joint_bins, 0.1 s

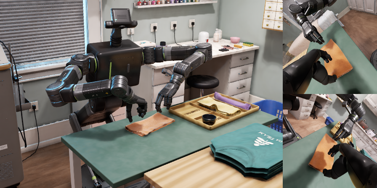R joints 86 43 -67 92 115 -81 -57, 487 -127 77, -2 7 -100, -24 97 7, 52, tips 15 13 124, 23 81 125, 6 80 125, -10 40 66, -21 39 60. L joints 110 49 -102 117 103 -43 -14, 440 69 63, 2 -7 -100, -24 97 -7, 52, tips 15 -13 124, 24 -81 125, 6 -80 125, -10 -40 66, -22 -39 60. Torso joints 176. Base. Camera 1764 -915 738, -79 51 -34, 54 84 1

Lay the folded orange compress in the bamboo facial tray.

120 126 126 124 124 130 118 139 128 128 128 128 128 128 128 128 128 128 128 128 128 128 128 123 128 123 130 117 135 135 140 128 128 128 128 128 128 128 128 128 128 128 128 128 128 128 128 128 128 128
